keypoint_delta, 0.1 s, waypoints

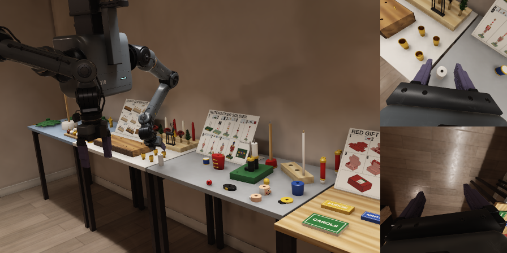R -334 372 1179, 0 100 0, 50 0 86, 94. L -231 636 2155, 23 64 73, 95 0 -30, 55. Base. Camera 1532, -2 23 97, 100 7 0

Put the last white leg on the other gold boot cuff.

R500500500 L500515501505500499497500502 B500500500
